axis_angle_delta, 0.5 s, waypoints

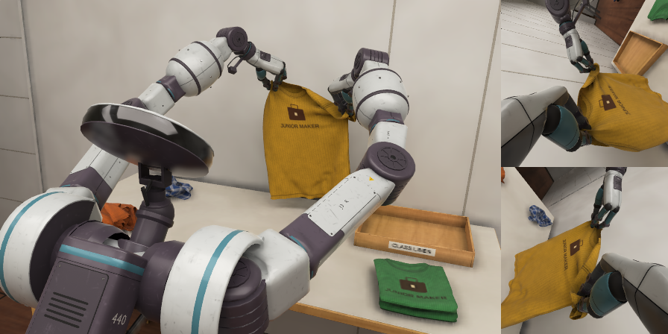R 1063 -181 1220, 58 -9 -81, 39 91 17, 0, tips 21 45 154, 31 64 155, 6 63 155. L 1063 94 1282, 69 13 -71, -28 95 -10, 0, tips 21 -44 154, 29 -64 155, 5 -63 154. Base. Camera -501 -500 1487, 88 38 -30, 40 -91 3

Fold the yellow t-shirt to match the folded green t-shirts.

right position: -0.3 0.1 -0.6; thumb: 0.2 2.4 -0.8; index: -0.2 -1.5 -0.6; middle: 0.1 -0.8 -0.4
left position: -0.4 0.0 -0.6; thumb: 0.2 -2.3 -0.8; index: -0.1 1.7 -0.6; middle: 0.1 0.6 -0.3
base: 0.0 0.0 0.0
